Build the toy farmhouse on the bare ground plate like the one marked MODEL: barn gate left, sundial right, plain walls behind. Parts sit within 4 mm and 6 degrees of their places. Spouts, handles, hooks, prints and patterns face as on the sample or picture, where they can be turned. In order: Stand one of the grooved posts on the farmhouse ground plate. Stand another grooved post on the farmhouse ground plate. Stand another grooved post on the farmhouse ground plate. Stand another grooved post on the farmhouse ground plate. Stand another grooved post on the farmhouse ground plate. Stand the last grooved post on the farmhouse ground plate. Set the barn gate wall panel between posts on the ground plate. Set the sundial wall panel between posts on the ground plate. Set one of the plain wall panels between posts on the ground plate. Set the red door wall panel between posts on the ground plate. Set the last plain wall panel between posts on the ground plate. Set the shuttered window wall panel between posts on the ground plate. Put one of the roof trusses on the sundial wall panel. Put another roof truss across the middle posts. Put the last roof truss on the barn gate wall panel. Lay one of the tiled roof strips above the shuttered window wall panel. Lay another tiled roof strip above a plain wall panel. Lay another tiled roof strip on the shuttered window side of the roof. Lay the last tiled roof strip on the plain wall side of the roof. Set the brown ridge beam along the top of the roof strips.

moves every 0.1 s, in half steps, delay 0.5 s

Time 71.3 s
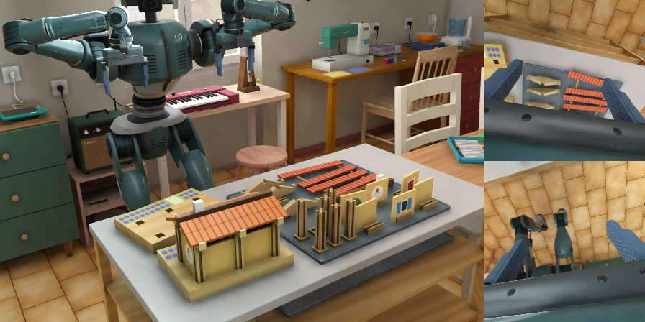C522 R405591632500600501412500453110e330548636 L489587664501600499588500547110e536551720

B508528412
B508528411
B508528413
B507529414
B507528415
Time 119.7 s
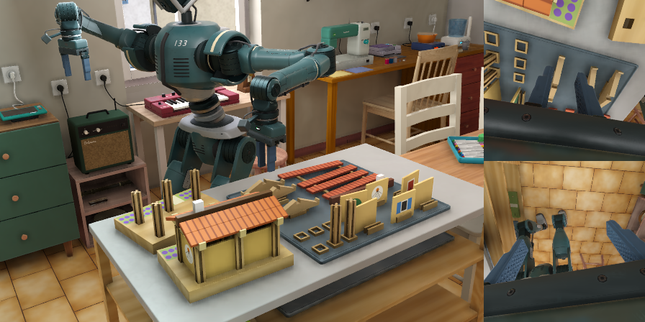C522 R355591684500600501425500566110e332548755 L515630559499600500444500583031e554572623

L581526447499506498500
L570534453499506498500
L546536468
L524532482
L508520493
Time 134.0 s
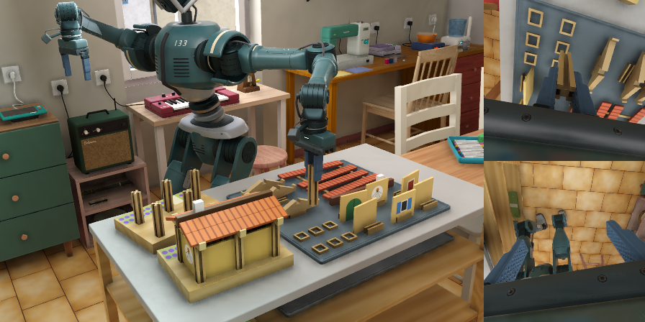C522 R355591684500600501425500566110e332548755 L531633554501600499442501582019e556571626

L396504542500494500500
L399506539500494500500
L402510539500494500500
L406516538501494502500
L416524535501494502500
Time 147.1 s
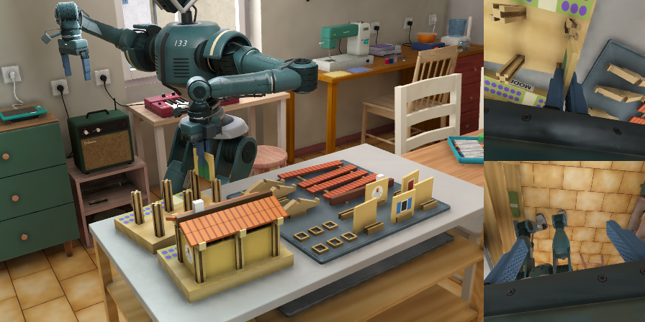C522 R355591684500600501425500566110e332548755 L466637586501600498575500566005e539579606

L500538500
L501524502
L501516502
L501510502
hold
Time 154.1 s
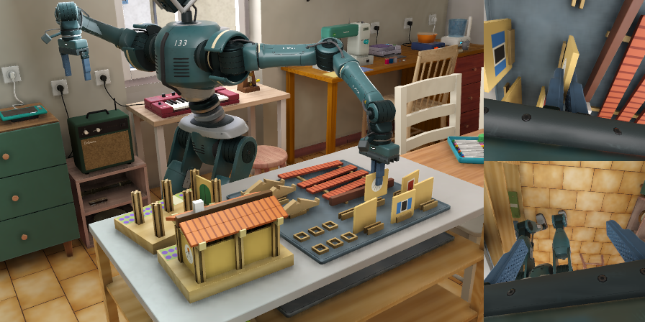C522 R355591684500600501425500566110e332547755 L590651586501600500448501586005e565570653

L391474477498526501500
L391478477500526503500e496500477
L392480479501526502500e495506470
L391480477501526502500
L392482479500526500500
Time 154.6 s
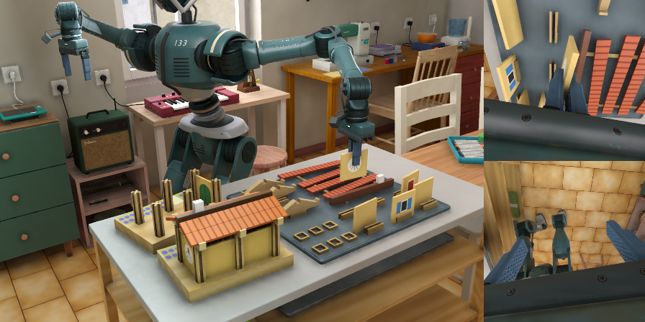C522 R355591684500600501425500566110e332547755 L568636581501600500466500594005e565563655

L392482479500528500500
L392482479500528500500
L393480476501526502500
L394480478501526502500e477526433
L394482478500526500500e471530430
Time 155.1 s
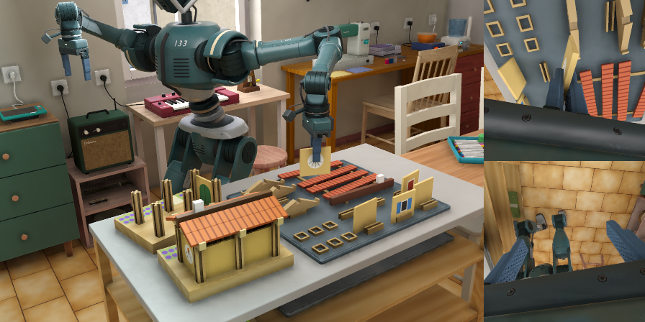C522 R355591684500600501425500566110e332548755 L537630575501600500492500600005e563563646

L393482476498528501500e463528426
L392482479498528501500e456530424
L394482478500526500500
L395482476500526500500
L395484476500526500500
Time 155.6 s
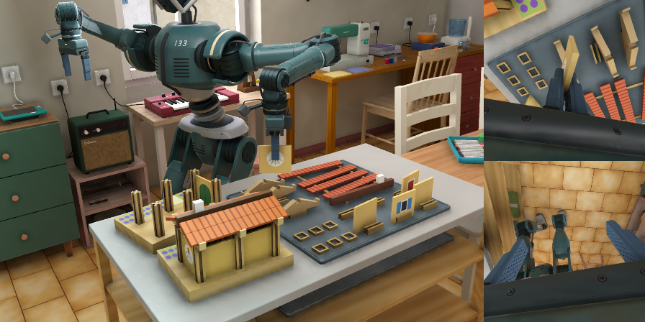C522 R355591684500600501425500566110e332547755 L508625569501600500516500599005e557568629

L397486478498526501500
L395486479498524501500
L398488479500524500500
L398490479500526500500
L400494478500526500500
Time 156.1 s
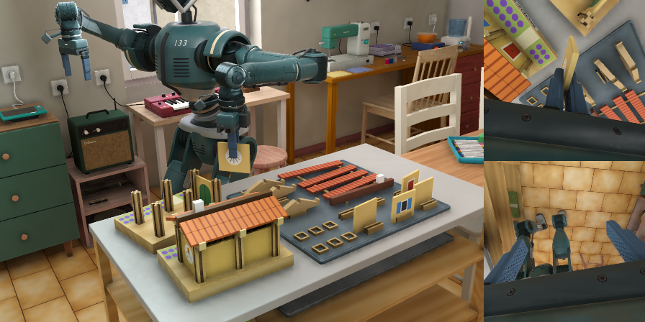C522 R355591684500600501425500566110e332547755 L483621564500600500537500593005e543576609

L400494478498524501500
L404500480497524500500
L404504480497524500500
L409516480498522501500
L419526482498520501500
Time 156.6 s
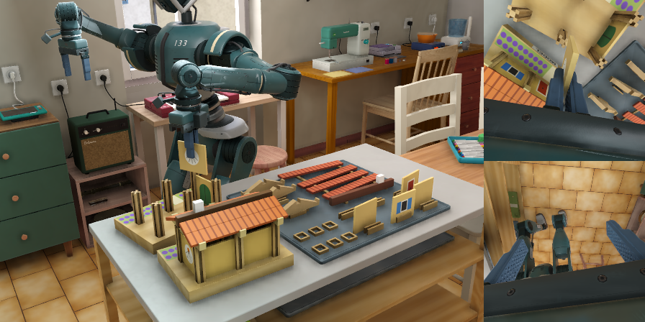C522 R355591684500600501425500566110e332547755 L456618559500600500557500582005e520582594

L448534489500514500500
L475532495
L493522498
hold
hold
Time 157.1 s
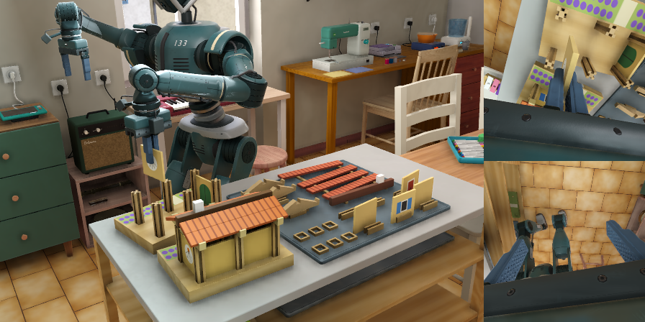C522 R355591684500600501425500566110e332547755 L432621554500600499573500568005e497583589

hold
hold
L503514500
L503528500
L503536500
L501534502
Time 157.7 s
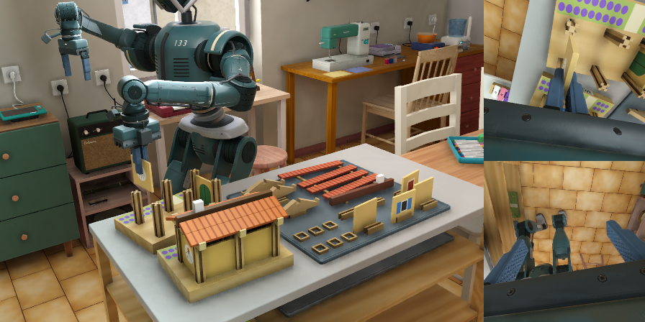C522 R355591684500600501425500566110e332547755 L429625553500600500575500567005e494585588

L501526502
L501520502
hold
L500504500
hold
hold
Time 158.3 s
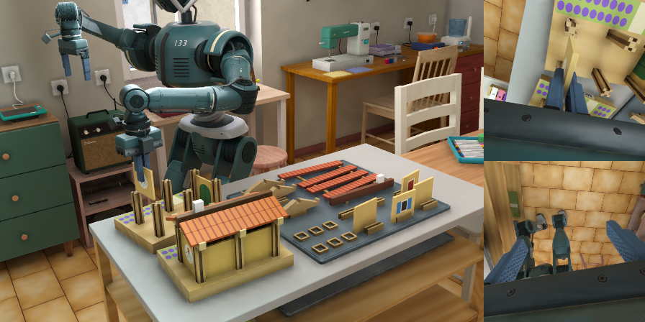C522 R355591684500600501425500566110e332547755 L429632553500600500575500567005e495588589

L500512500
L500526500
L500546500
L500560500
L500568500
L500564500
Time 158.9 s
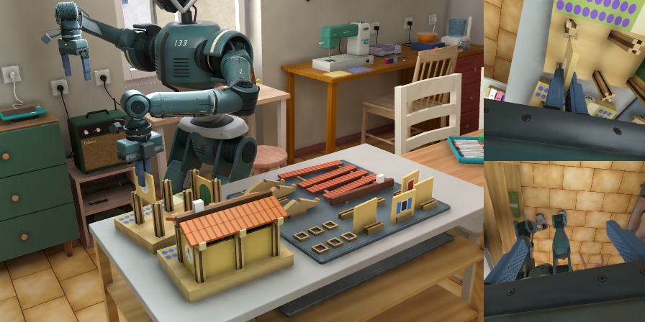C522 R355591684500600501425500566110e332547755 L429635553500600499574500567005e495589589

L501552502
L501538502
L500526500
L500518500
hold
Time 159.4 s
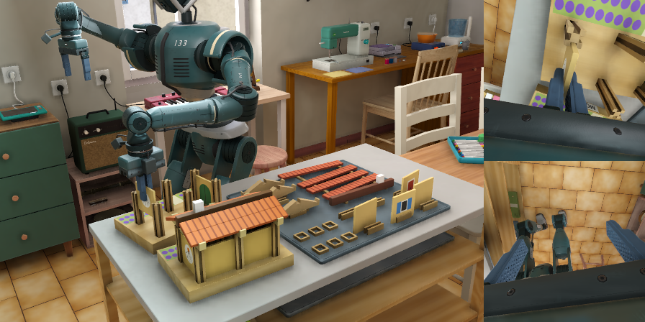C522 R355591684500600501425500566110e332547755 L429648553500600500574500567005e495594590

hold
hold
L501502502500498500511
hold
L500500500
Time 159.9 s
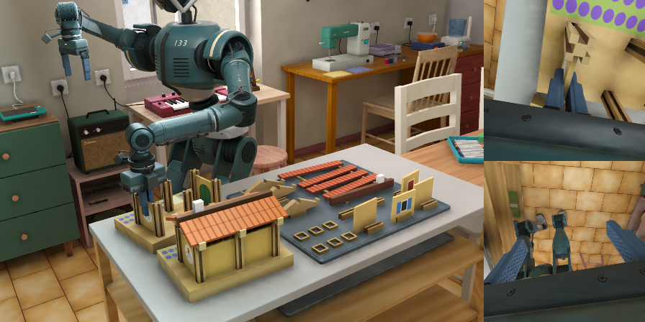C522 R355591684500600501425500566110e332547755 L429656553500600499574500567005e494597591

hold
hold
hold
L500484500500502500503
L500464500
L500432500500500500500
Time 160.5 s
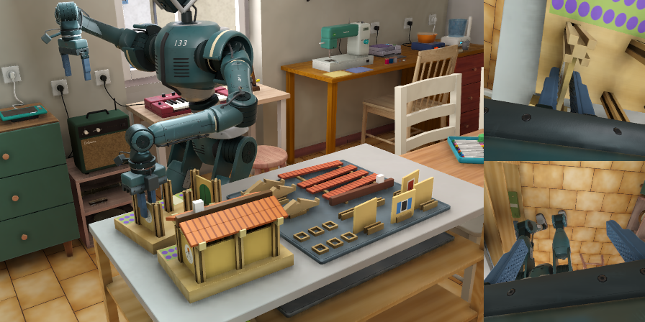C522 R355591684500600501425500566110e332547755 L429657553500600499574500567016e495597591

L506408500502498499500
L517394498500494500500
L533394501500490500500
L554406501500484500500
L572418501500478500500
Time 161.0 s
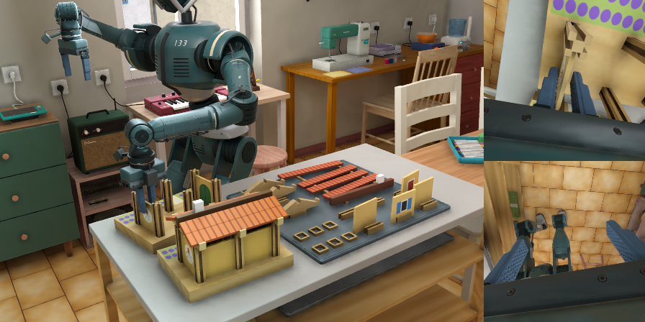C522 R355591684500600501425500566110e332547755 L429649553500600499574500567019e495594590

L589438500502474499500
L601454501502472499500
L608472500500470500500
L613482500500468500500
L613494500503466500500
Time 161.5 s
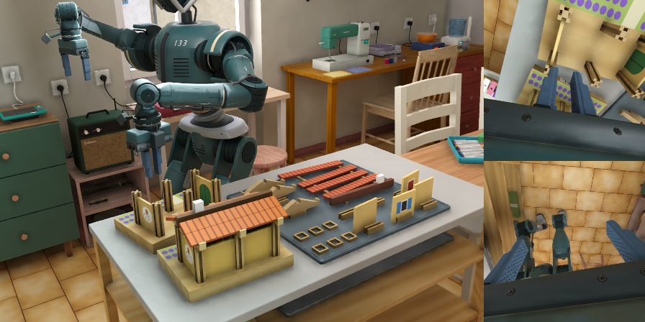C522 R355591684500600501425500566110e332547755 L440624553500600499566501575019e505585590

L613502500502466499500
L612508502500468500500
L612512502500468500500
L612516502500468500500
L611520500500468500500
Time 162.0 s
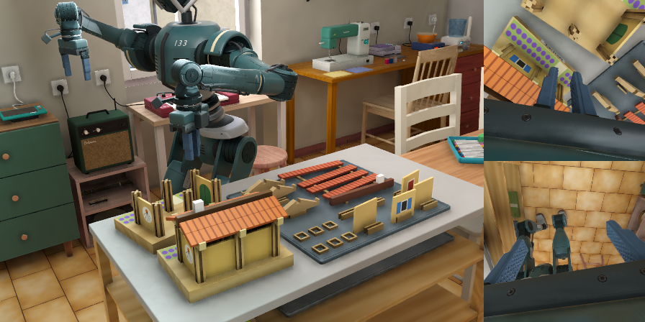C522 R355591684501600501425500566110e332547755 L471616553500600500540500592019e527580598

L612524499500468500500
L611524500502468499500
L612524502500468500500e536484545
L611524500500468500500
L611524500500468500500
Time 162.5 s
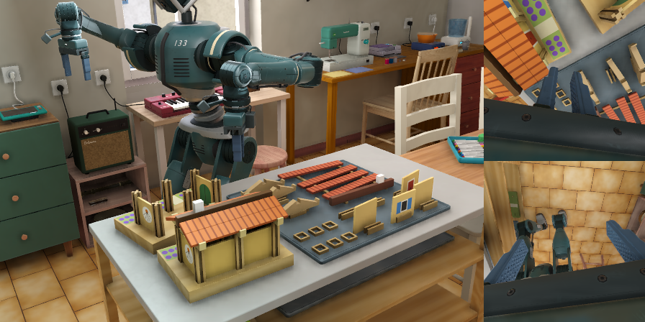C522 R355591684501600501425500566110e332547755 L501620553500600499512501599019e545574612

L611524500500468500500
L611522500500468500500
L611524500499468498500
L611526500499468498500
L608530500500470500500
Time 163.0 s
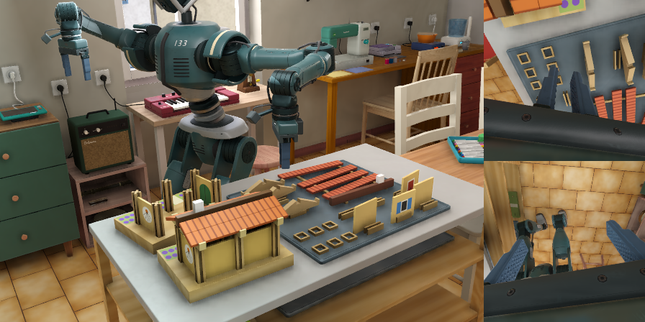C522 R355591684500600501425500566110e332548755 L527626553500600500485500599019e554570624

L602536499500470500500
L593544502500472497500
L581556502500476497500
L565564499500482500500
L541558499500490500500
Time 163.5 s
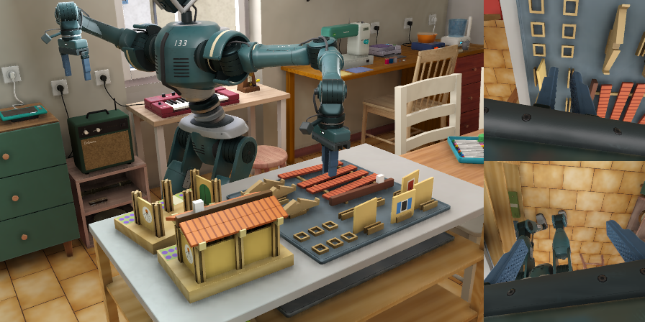C522 R355591684500600501425500566110e332547755 L556633554499600500457500590019e557567628

L517544498499496498500
L503524500
hold
hold
hold
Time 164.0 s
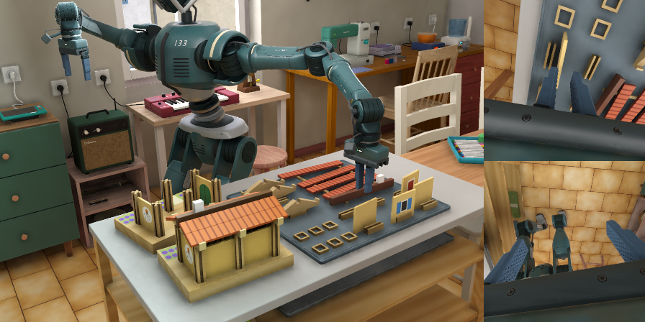C522 R355591684500600501425500566110e332548755 L575647554499600500441499581019e554571623

L500512500
L500528500
L500542500
L500548500
L500544500
L500534500
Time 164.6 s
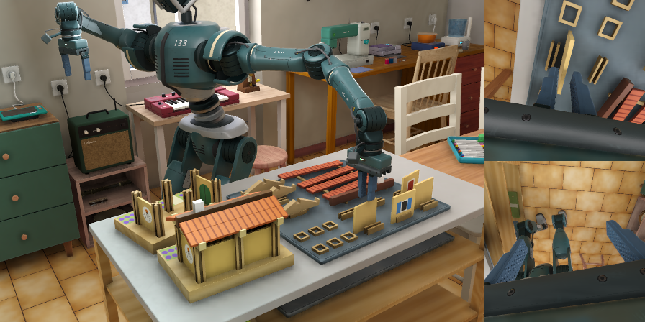C522 R355591684500600501425500566110e332547755 L576651554500600500441500581019e553572622

L501520502
hold
hold
hold
L500500500501498502481
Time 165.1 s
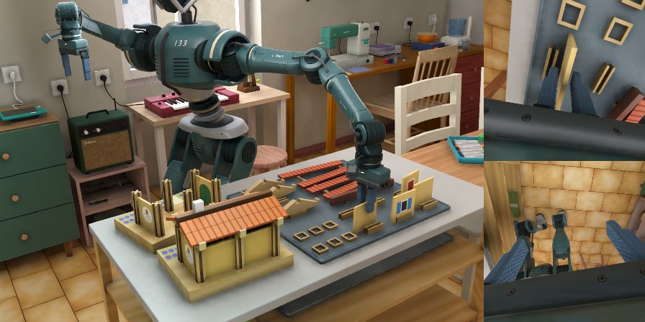C522 R355591684500600501425500566110e332547755 L575661553500600500441500581019e550576617

hold
L499500498500500500500
hold
hold
hold
hold
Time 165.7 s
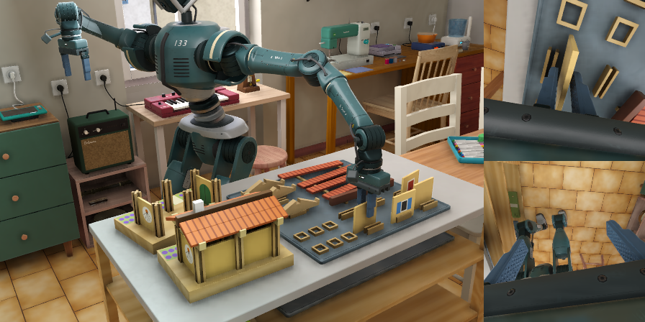C522 R355591684500600501425500566110e332547755 L576663554499600500440500580006e549576616

hold
L500484500
L498464501
L496436501e523482530
L490414501e527482538
L473404505
L449408512
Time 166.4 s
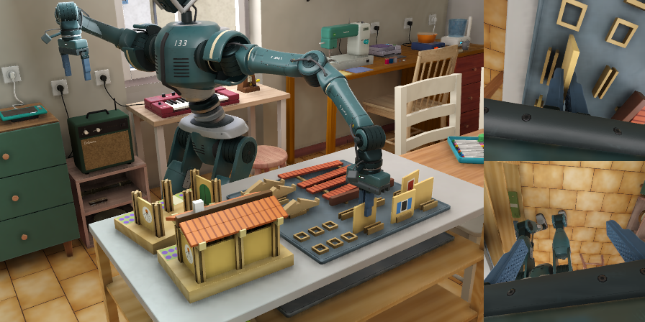C522 R355591684500600501425500566110e332547755 L575662553500600500441500580005e550576617

L426424516
L411442519501498502500
L399460521
L396470523501498502500e508492522
L392480524500498500500e504498507
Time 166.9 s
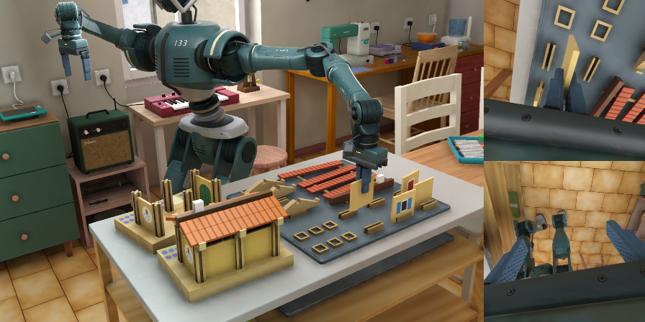C522 R355591684500600501425500566110e332547755 L570641555500600499440500580005e557569628

L390484523500496500500
L391486520
L391486514501498502500
L390488510501498502500
L390488507
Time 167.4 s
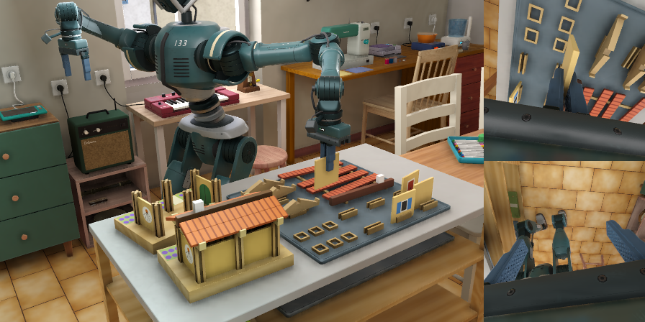C522 R355591684500600501425500566110e332548755 L545630560501600499439501579005e559565634

L391486501501498502500
L390486497
L391486493500498500500
L392486487500496500500
L392484482
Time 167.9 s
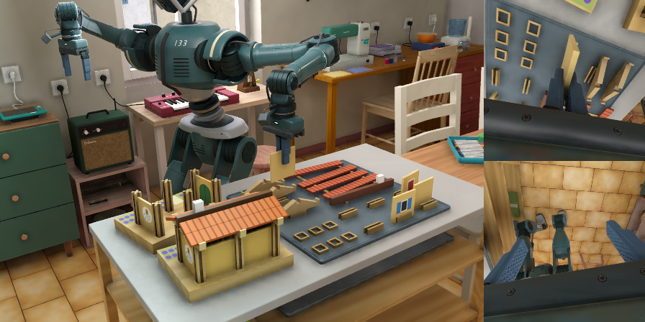C522 R355591684500600501425500566110e332547755 L516626564501600499437501578005e556567628

L391486477
L393488476498498501500e421532433
L395488476e417522440
L397490475498498501500
L400496475500498500500
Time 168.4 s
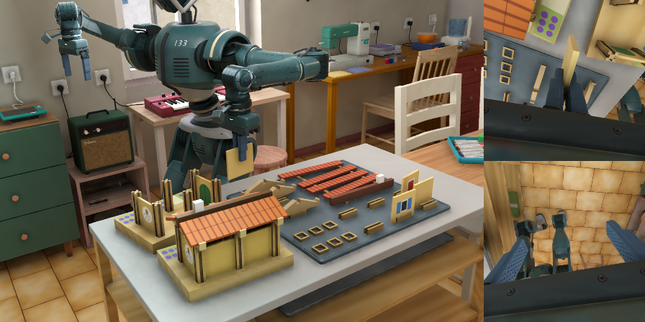C522 R355591684500600501425500566110e332547755 L487622562500600500435500576005e544575610

L404508477500498500500
L414518479
L443526486498498501500
L472528492
L495520497
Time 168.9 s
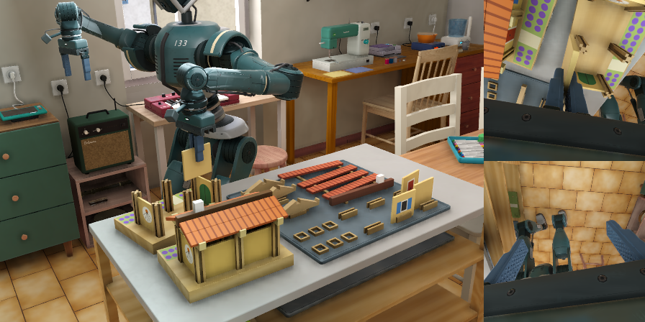C522 R355591684500600501425500566110e332547755 L460619555500600500434500575005e522582595

L500508500
hold
hold
hold
L501514502
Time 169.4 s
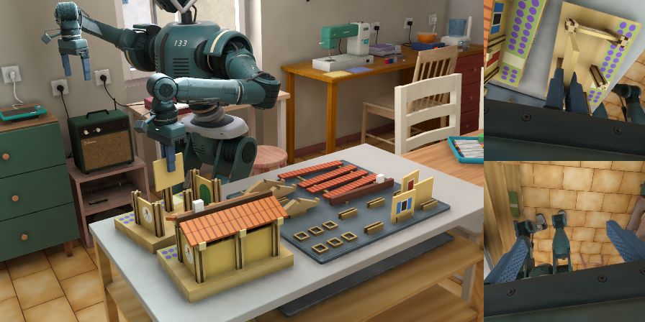C522 R355591684500600501425500566110e332547755 L447625552500600500433500574005e510585591

L503526503
L503534503500500497500
L501532502
L501528502500500500500
L500520500
hold
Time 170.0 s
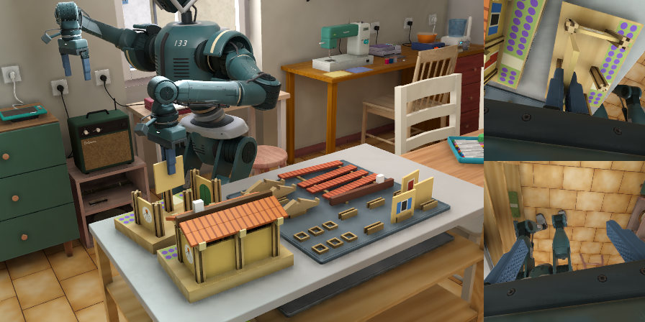C522 R355591684500600501425500566110e332548755 L447628553500600500433500574005e511586592

hold
hold
L501512502
L501528502
L500548500
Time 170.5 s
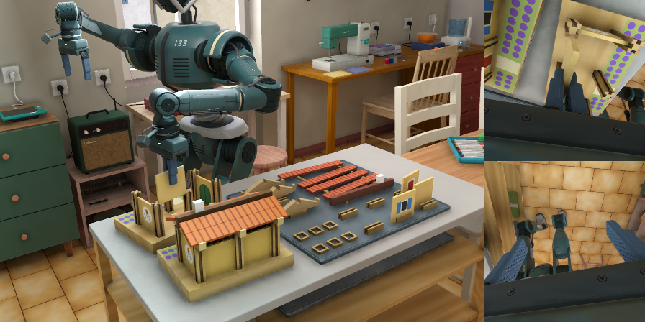C522 R355591684500600501425500566110e332548755 L447634553500600500433500574005e511588592

L500560500
L500566500
L500564500
L500552500
L500538500
L500526500
